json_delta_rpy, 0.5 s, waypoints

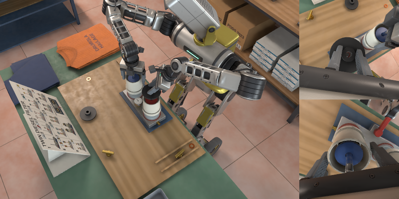R 337 -173 169, 0 0 -100, -52 85 0, 93. L 361 -15 263, 38 -43 -82, -75 -66 -1, 31. Base. Camera 849 550 1262, -37 -43 -82, -74 67 -2

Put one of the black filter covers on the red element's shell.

{"right": {"position": {"x": 20.0, "y": 1.6, "z": 62.7}, "rotation": {"roll": 0.0, "pitch": -0.1, "yaw": 0.0}}, "left": {"position": {"x": 0.2, "y": -1.9, "z": -16.5}, "rotation": {"roll": -0.7, "pitch": 0.1, "yaw": 0.0}, "grip": 0.19}}
